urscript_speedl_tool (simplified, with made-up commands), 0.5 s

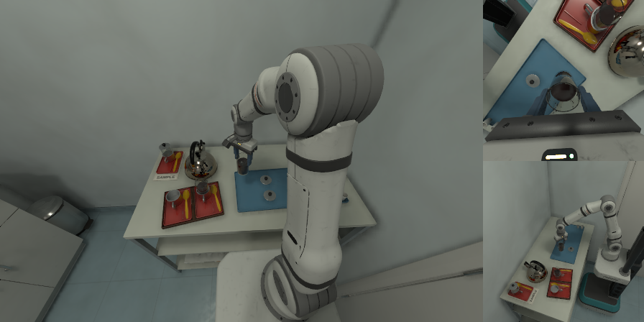R 7 511 501, 1 100 0, -79 0 61, 58. Base. Camera 1571, 0 72 69, 100 0 0

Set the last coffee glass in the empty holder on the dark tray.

speedl(in_tool([0.188, 0.151, 0.000, 0.00, 0.00, 0.00]), a=5)
rq_move(134)
set_base([0.000, 0.000, 0.000])
